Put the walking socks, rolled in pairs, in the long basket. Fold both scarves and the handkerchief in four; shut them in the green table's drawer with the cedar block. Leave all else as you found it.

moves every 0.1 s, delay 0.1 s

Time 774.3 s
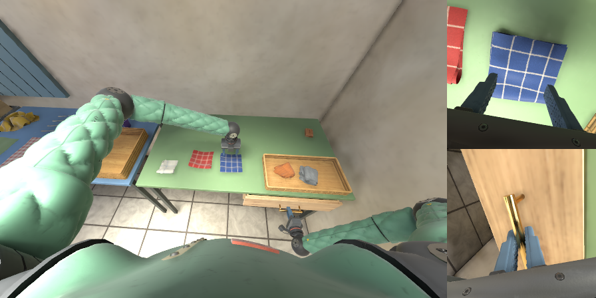C553 R601745321505534594502406534012e667622277 L510696390500600500600500497069e402581361 E500552

hold
R500498493
R500498491
R499498487
R499498483
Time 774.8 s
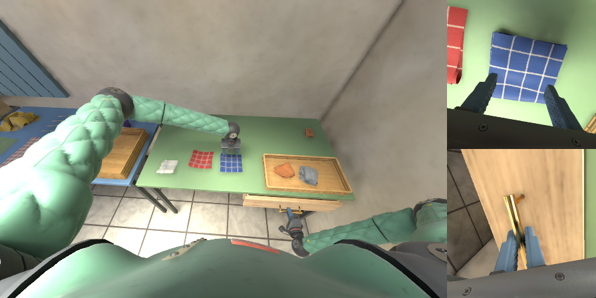C553 R601745319505534594502406534012e667622276 L510696390500600500600500497069e402581361 E500552

R499498480
R499498479
R499498478
R499498477
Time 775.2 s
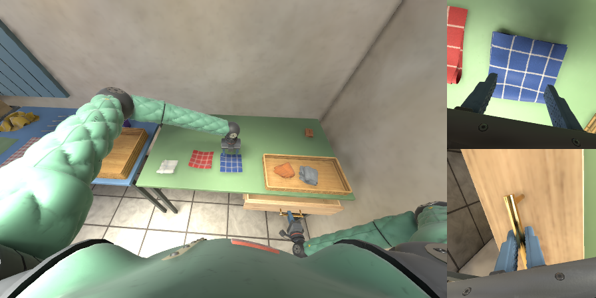C553 R600745313505534594502406534012e667623274 L510696390500600500600500497069e402581361 E500552

R499498477
R499498477
R499498477
R499498477
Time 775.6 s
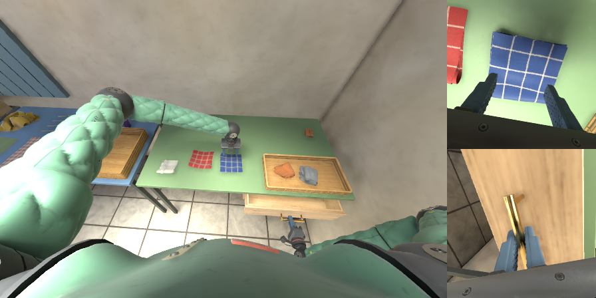C553 R600745306505534594502406534012e668624271 L510696390500600500600500497069e402581361 E500552

R499498477
R499498476
R499498476
R500498478
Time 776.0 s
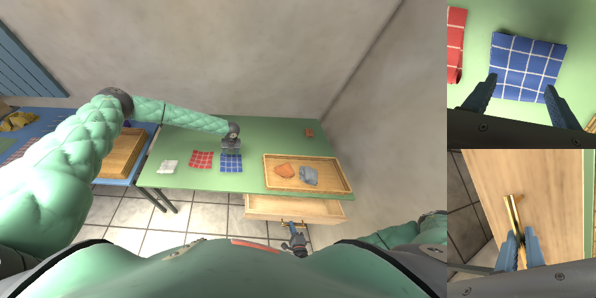C552 R599745299505534594502406534012e668626268 L510696390500600500600500497069e402581361 E500552

R500498477
R500498477
R500498477
R500498477
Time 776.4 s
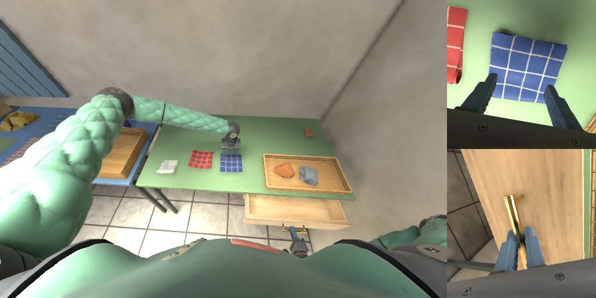C552 R599745292505534594502406534012e668627265 L510696390500600500600500497069e402581361 E500552

R500498477
R500498479
R500498481
R500498484
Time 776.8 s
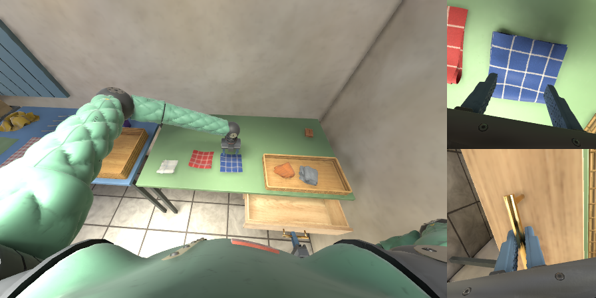C552 R598745286505534594502406534012e667628262 L510696390500600500600500497069e402581362 E500552

R501498487
R501498491
R501498493
hold
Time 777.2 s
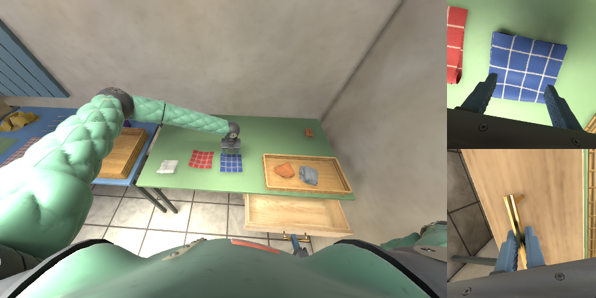C552 R598745284505534594502406534012e667629262 L510696390500600500600500497069e402581362 E500552

hold
R501498493
R501498491
R501498489
R501498488
R501498487
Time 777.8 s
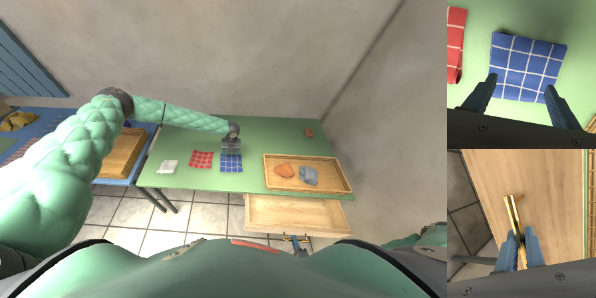C552 R598745282505534594502406534012e667629261 L510696390500600500600500497069e402581362 E500552

R501498487
R501498488
R501498488
R501498488
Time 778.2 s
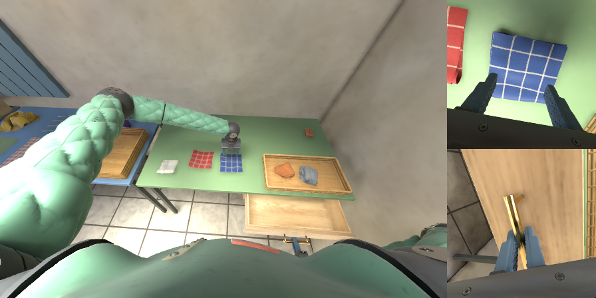C552 R598745280505534594502406534012e667629260 L510696391500600500600500497069e402581362 E500552

R501498488e502499493
R501498489e503499491
R501498488e502499492
R501498487e502499494
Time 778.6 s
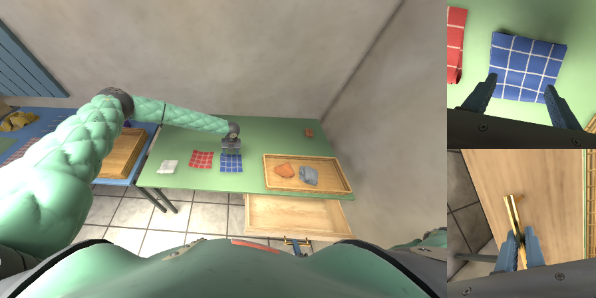C552 R598745277505534594502406534012e668630257 L510696390500600500600500497069e402581362 E500552

R501498488e502499494
R501498488e502499494
R501498488
R501498487
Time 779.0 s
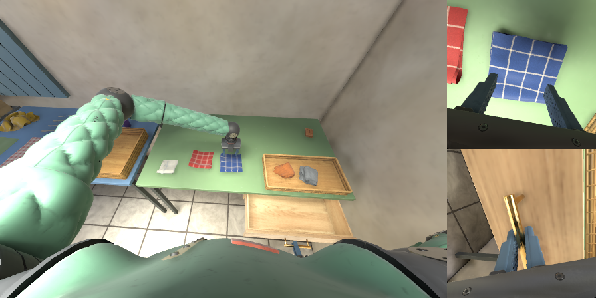C552 R598745275505534594502406534012e668630255 L510696391500600500600500497069e402581362 E500552

R501498488
R501498488
R501498488
R501498487
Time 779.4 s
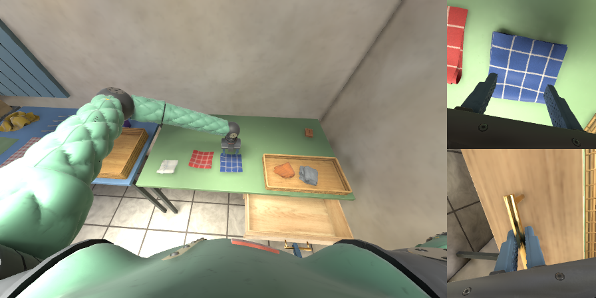C552 R598745272505534594502406534012e668631254 L510696391500600500600500497069e402581362 E500552

R501498487
R501498487
R501498487
R501498488
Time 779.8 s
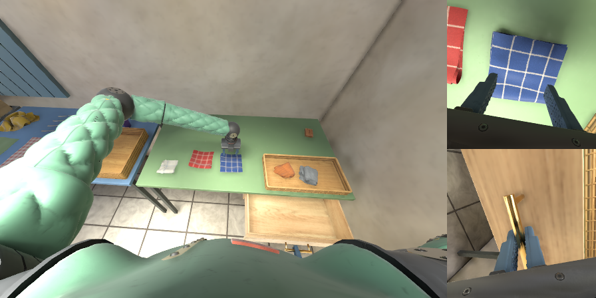C552 R598745270505534594502406534012e667631253 L510696391500600500600500497069e402581362 E500552

R501498488
R501498488
R501498488
R501498488
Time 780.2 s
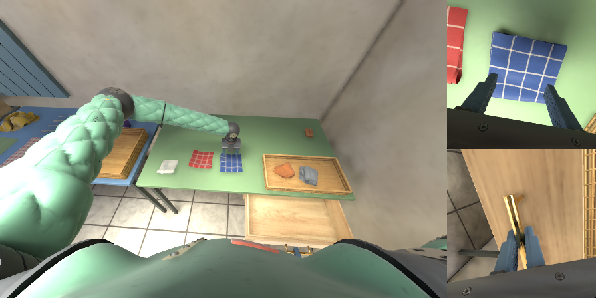C552 R597745267505534594502406534012e667632252 L510696391500600500600500497069e402581362 E500552

R501498487
R501498487
R501498487
R501498488
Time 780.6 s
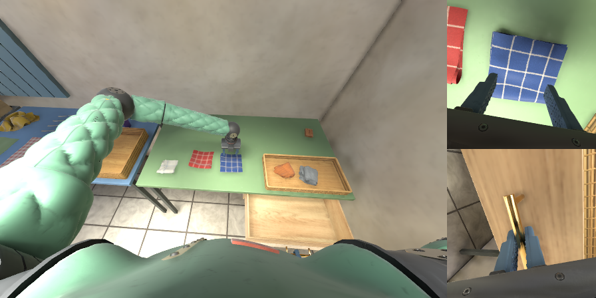C552 R597745265505534594502406534012e667632251 L510696391500600500600500497069e402581362 E500552

R501498488
R501498488
R501498487
R501498487
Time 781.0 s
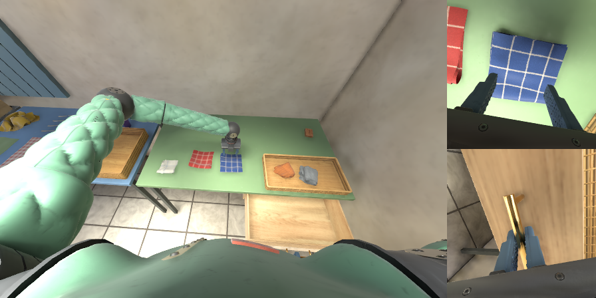C552 R597745262505534594502406534012e667633250 L510696391500600500600500497069e402581362 E500552

R501498487
R501498488e502499493
R501498488e503498491
R501498487e502498492
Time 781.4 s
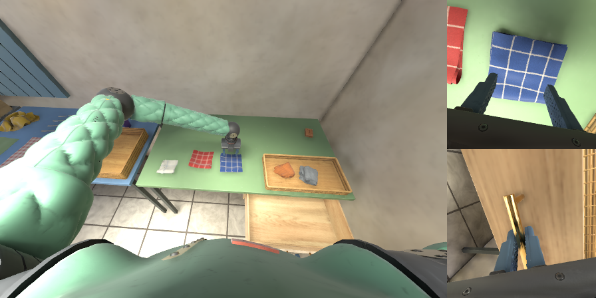C552 R597745260505534594502406534012e667633247 L510696391500600500600500497069e402581362 E500552

R501498487e501499494
R501498488e502499494
hold
R501498493
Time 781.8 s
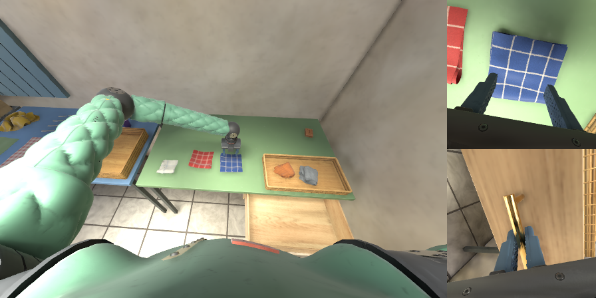C552 R597745258505534594502406534012e667633245 L510696391500600500600500497069e402581362 E500552

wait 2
R501498495499501500512
R501498496499501499522
R501498495
R501497494500501499524
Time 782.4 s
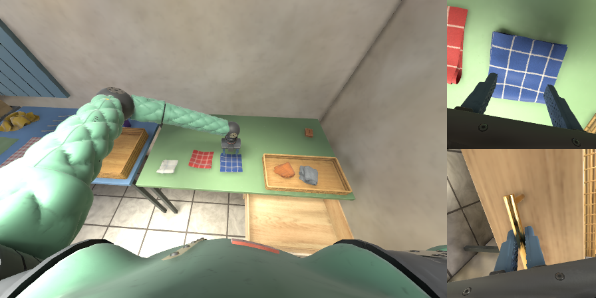C552 R597745258506534594502406534021e667633245 L510696391500600500600500497069e402581362 E500552

R499497495
R499498495500500500500
hold
hold
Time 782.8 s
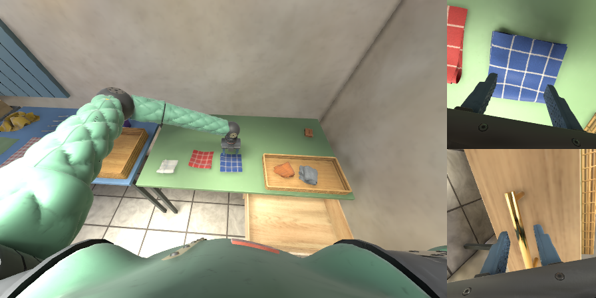C552 R597744256506534594502406534036e667633245 L510696391500600500600500497069e402581362 E500552

hold
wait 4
R498499500
hold
R499499499
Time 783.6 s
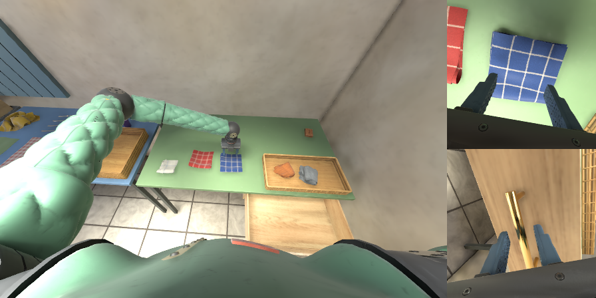C552 R597744256506534594502406534036e667633244 L510696391500600500600500497069e402581362 E500552

hold
hold
R499497497
R499496493
R499495489
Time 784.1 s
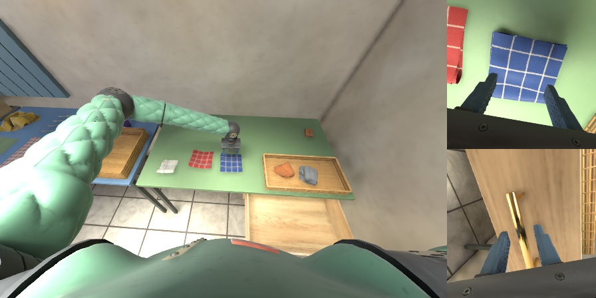C552 R597744255506534594502406534036e667633244 L510696391500600500600500497069e402581362 E500552

R498494486
R498493484
R498492482
R498492483
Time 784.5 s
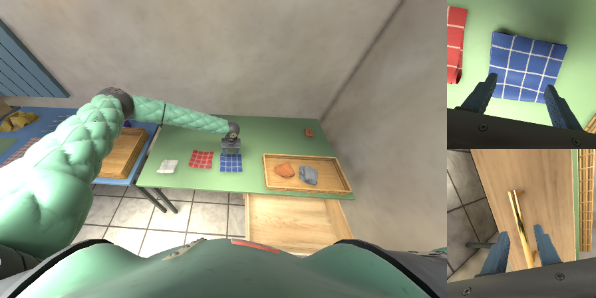C552 R596742249506534594502406534036e667633241 L510696391500600500600500497069e402581362 E500552

R498493485500500500503
R499495488
R499496491
R499497495
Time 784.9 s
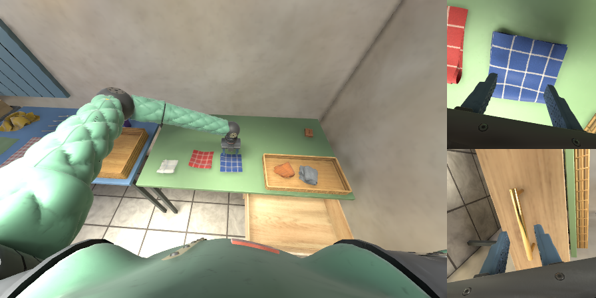C552 R596740244506535594502406535039e668633239 L510696391500600500600500497069e402581362 E500552

hold
hold
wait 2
B501504500
B504516500
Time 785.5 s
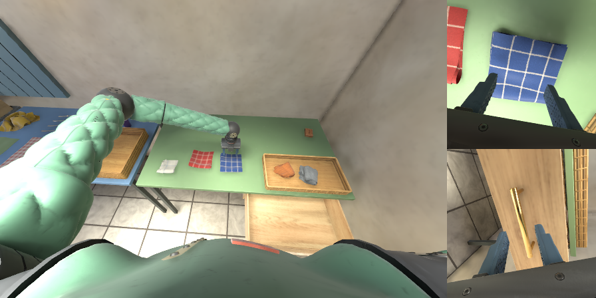C552 R596739243506535594502406534039e667633239 L510696391500600500600500497069e401581363 E500552

B507531499
B509541499
B510542500
B508534501
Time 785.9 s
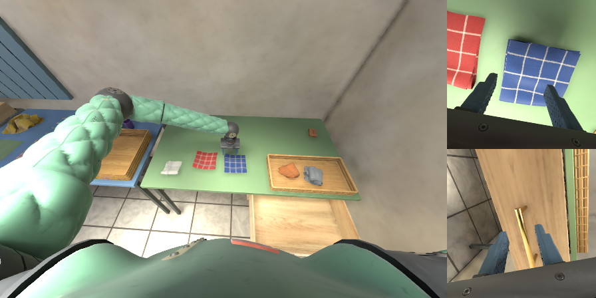C552 R594739243506535594502406534039e663633240 L508696392500600500600500497069e397581363 E500552

B504519500
L509498497501500501500
hold
hold
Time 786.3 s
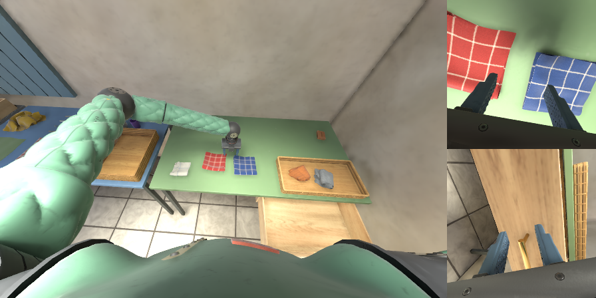C552 R599739242506535594502406534039e671633238 L513696390500600500600500498069e407581362 E500552

hold
hold
hold
hold
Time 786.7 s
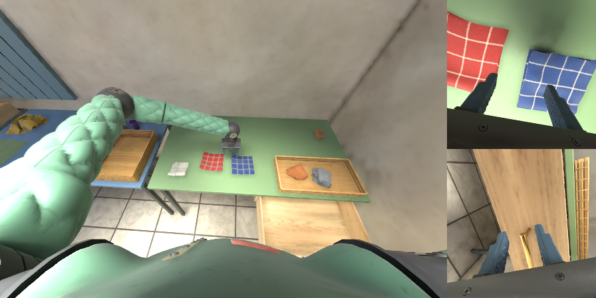C552 R595739243506535594502406534039e666633239 L509696392500600500600500497069e400581362 E500552

hold
hold
R501491499498500500500 L501498498
R500480500495500500500
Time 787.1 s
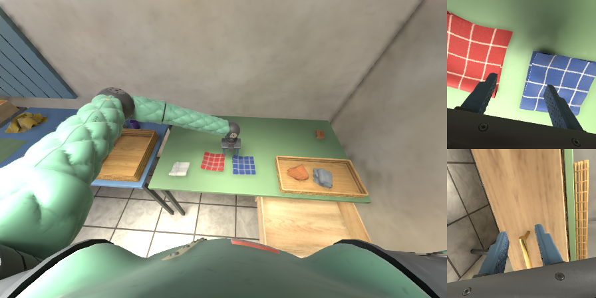C552 R596739243506535594502406535039e669632239 L511696391500600500600500497069e403581362 E500552

R499469501493500501500
R499463502491500501500
R500460504489499501500e526457507
R501459507488499501503e526452508
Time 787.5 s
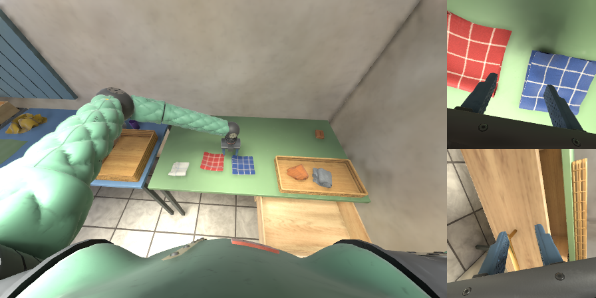C552 R596726244506546588503411546039e678617240 L510696391500600500600500498069e402581362 E500552

R502462510489501503500e523453505
R502466513490504505504
R501471519492506507500
R501472527493507508500
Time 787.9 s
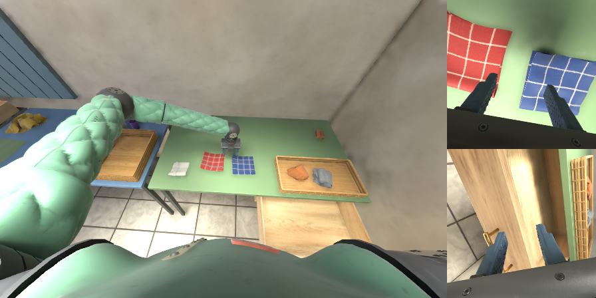C552 R597711249506561579510421560043e686599241 L510696391500600500600500498069e402581362 E500552

R502474536493508509500
R501476541494508509504
R501477545494507509500
R502479548493508509500
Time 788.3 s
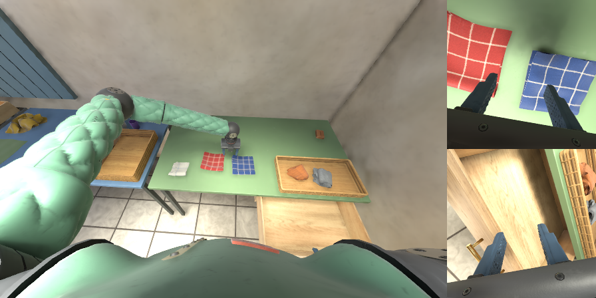C552 R598701263506568573525428565047e690586242 L510696391500600500600500498069e402581362 E500552

R502481549493508509500
R501484547493508509504
R502485546494508509500
R504487543496509508500
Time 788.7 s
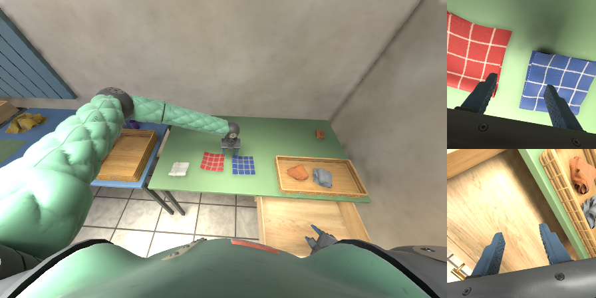C552 R599693286504577563544442569051e693571242 L510696391500600500600500498069e402581362 E500552

R504488543498510508500
R505489544499510507505
R507489544499510507500
R508489546499511507500
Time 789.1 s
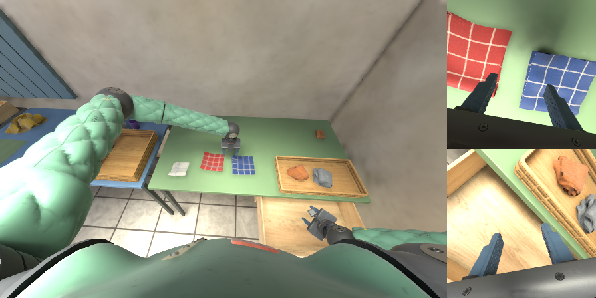C552 R601689305504580560559450563056e694567243 L510696391500600500600500498069e401581362 E500552

R509490546499511507500
R510491545499510507504
R511491547499510508500e499499513
R512492546499511508500
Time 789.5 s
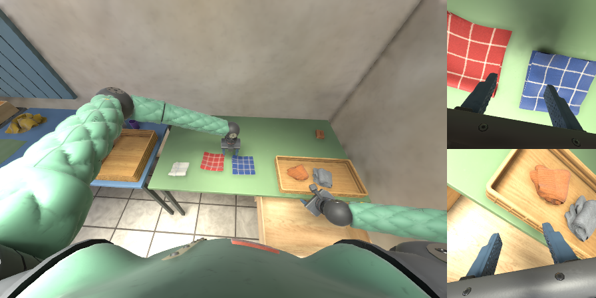C552 R606685325504582557574459553060e694566246 L510696391500600500600500498069e401581362 E500552

R513492547499511508500
R513493544499510507500
R507495525499506504500
R502497507
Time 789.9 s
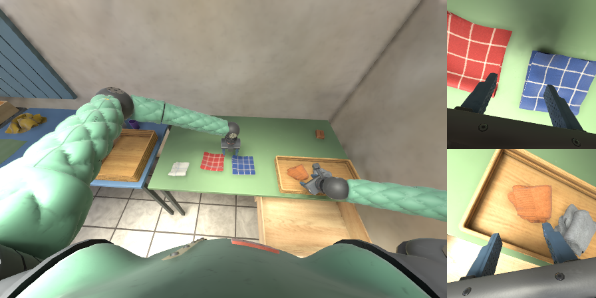C552 R611683342504583555584468543060e693567250 L510696391500600500600500498069e401581362 E500552

L499498499
hold
hold
hold
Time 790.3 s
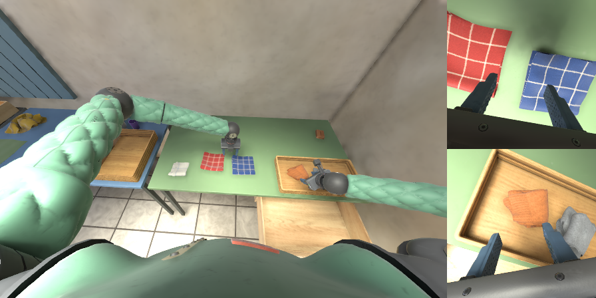C552 R611683344504584555585469542060e693567250 L510696391500600500600500498069e401581362 E500552

R498499499
R498499499
R498499499
hold
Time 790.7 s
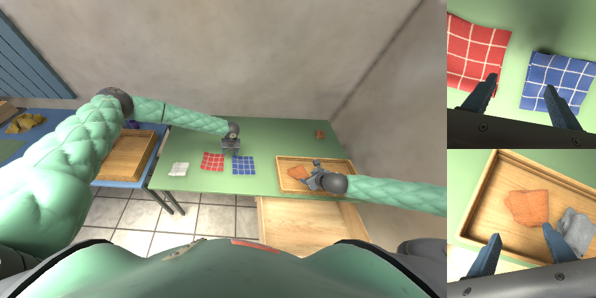C552 R611683344504584555585469542060e693567250 L510696391500600500600500498069e401581362 E500552

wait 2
R505497517500505503504
R511495534499509506506
R514496541499511507500
R516497540500511507504
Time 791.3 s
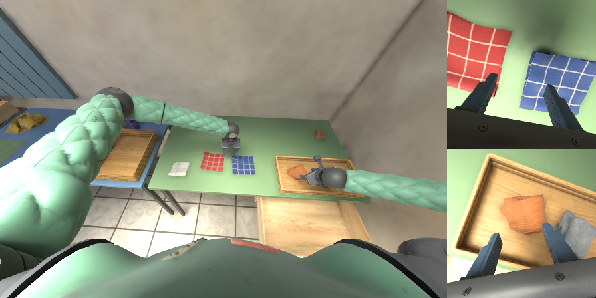C552 R614682354503584554590474535066e692569254 L510696391500600500600500497069e401581362 E500552

R519498538502511505500
R523498537503511504503
R527498536503512504500
R529499534503512505503
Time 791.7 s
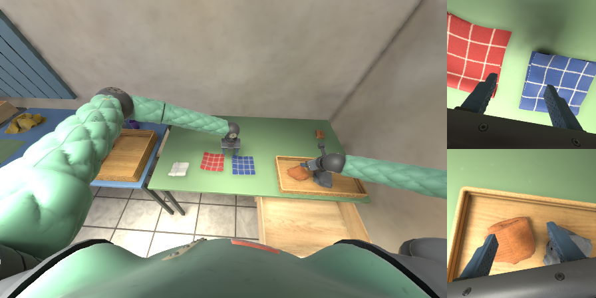C552 R623682371506583555596481519072e691571258 L510696390500600500600500498069e401581361 E500552

R532499535503511505500e496505516
R534500534503511504503
R535500534503511504500
R536502532503511504503
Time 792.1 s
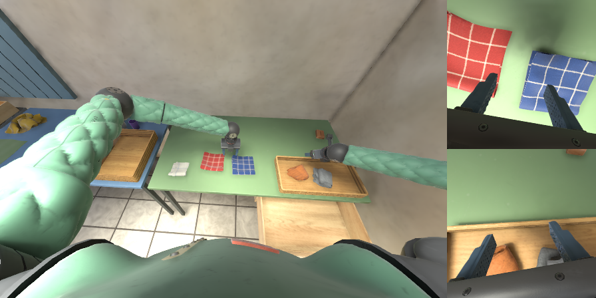C552 R638683386509582557599488501078e690573263 L510696390500600500600500498069e401581361 E500552

R536501532504512504500
R537501532503512504503
R534502532503511504500
R533502533503511504500
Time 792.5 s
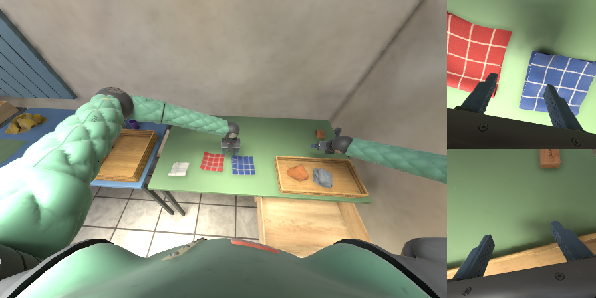C553 R654684401514580558599495484084e688576267 L510696390500600500600500498069e401581361 E500552

R531503532503509503500
R529504534503507502500e488515529
R527508534
R525511534502501499500
